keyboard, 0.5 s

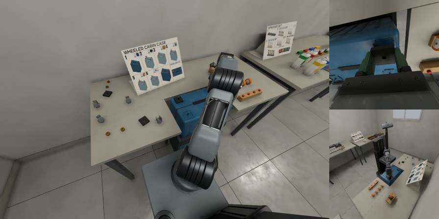R 342 537 633, 0 100 0, 93 0 37, 50. Base. Head -22 52. Camera 612, 0 79 62, 100 0 0

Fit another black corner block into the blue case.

> f28 x10
